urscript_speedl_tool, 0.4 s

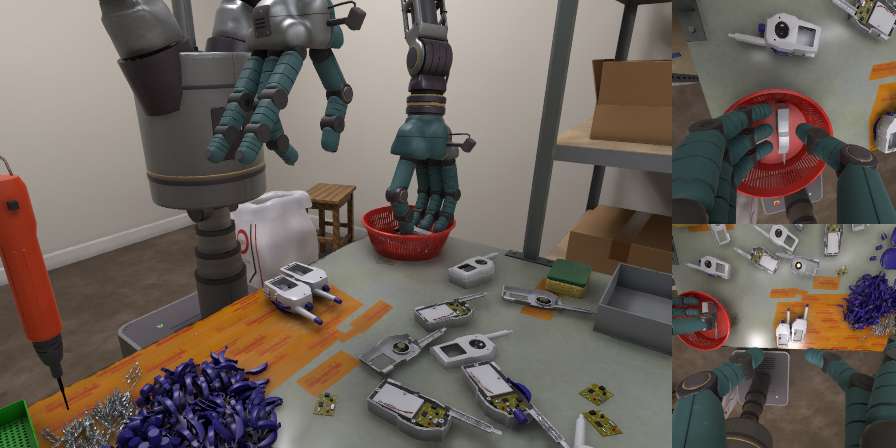R -46 124 719, 7 100 -1, -62 3 -78, 70, tips 0 -50 230, 37 164 207, 0 48 233, -37 161 210. L 175 341 917, -6 98 -18, -73 -17 -67, 39, tips 0 35 232, 37 -33 234, 0 -32 234, -37 -33 235. Camera 415, -1 35 94, 100 2 0

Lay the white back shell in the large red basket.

speedl(in_tool([0.000, 0.000, 0.000, 0.00, 0.00, 0.00]), a=5) # right
rq_move(167) # right
set_thumb([0.000, 0.000, 0.000]) # right
set_index([0.000, 0.000, 0.000]) # right
set_middle([0.000, 0.000, 0.000]) # right
set_ring([0.000, 0.000, 0.000]) # right
speedl(in_tool([0.007, 0.022, -0.109, 0.00, 0.00, 0.00]), a=5) # left
rq_move(204) # left
set_thumb([0.000, 0.000, 0.000]) # left
set_index([0.000, 0.000, 0.000]) # left
set_middle([0.000, 0.000, 0.000]) # left
set_ring([0.000, 0.000, 0.000]) # left
